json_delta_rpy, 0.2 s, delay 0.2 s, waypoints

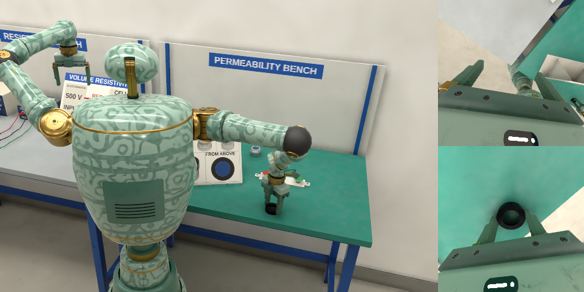R 72 -507 20, 0 0 -100, -89 -46 0, 57. L 479 275 399, 0 0 -100, 0 -100 0, 110. Base. Camera -1149 -109 976, 87 -12 -48, -12 -99 3

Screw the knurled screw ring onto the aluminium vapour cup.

{"right": {"position": {"x": 3.8, "y": -0.4, "z": 26.9}, "grip": 0.42}, "left": {"position": {"x": -0.2, "y": 0.1, "z": -0.4}, "rotation": {"roll": 0.0, "pitch": 0.1, "yaw": 0.1}}, "base": {"forward": 0.2, "left": 0.6, "turn_left": 0.0}}
